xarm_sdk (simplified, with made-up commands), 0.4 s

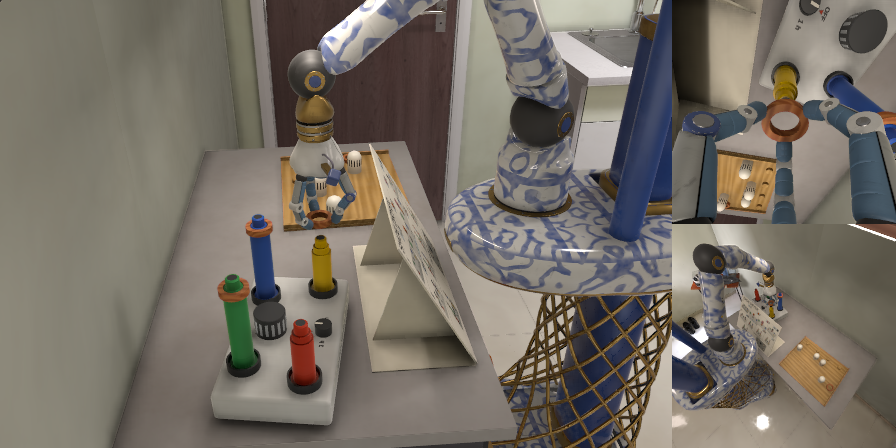R 480 114 1020, -1 0 -100, 97 -25 -1, 41, tips 0 -27 146, 25 15 146, -25 15 146. Base. Camera 494 1039 1552, -4 -86 -51, -100 6 -3
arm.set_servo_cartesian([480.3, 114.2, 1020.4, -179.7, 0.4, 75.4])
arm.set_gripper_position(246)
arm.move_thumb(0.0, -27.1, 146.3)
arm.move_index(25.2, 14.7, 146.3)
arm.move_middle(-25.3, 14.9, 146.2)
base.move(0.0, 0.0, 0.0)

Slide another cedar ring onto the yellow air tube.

arm.set_servo_cartesian([482.1, 117.2, 1000.2, -180.0, 0.0, 75.4])
arm.set_gripper_position(159)
arm.move_thumb(0.0, -16.9, 142.9)
arm.move_index(12.2, 7.1, 141.0)
arm.move_middle(-11.3, 8.9, 141.2)
base.move(0.1, -0.2, 0.0)
